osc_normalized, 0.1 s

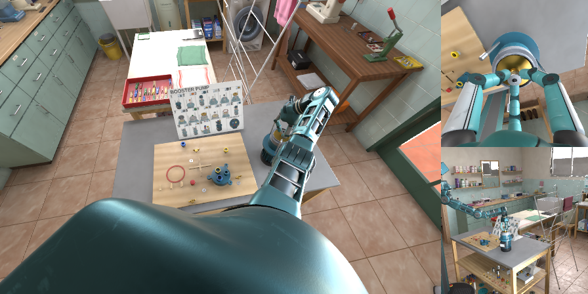R 650 69 250, 0 0 -100, -11 -99 0, 20, tips 0 -17 152, 16 9 152, -16 9 152. Base. Head 34 57. Camera 88 39 866, 45 31 -84, 56 -83 0

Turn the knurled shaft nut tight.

[0.002, -0.002, -0.002, 0.000, 0.003, -0.297, 0.94, 0.000, 0.000, 0.000, 0.000, 0.000, 0.000, 0.000, 0.000, 0.000, 0.000, 0.000, 0.000, 0.000, 0.000]
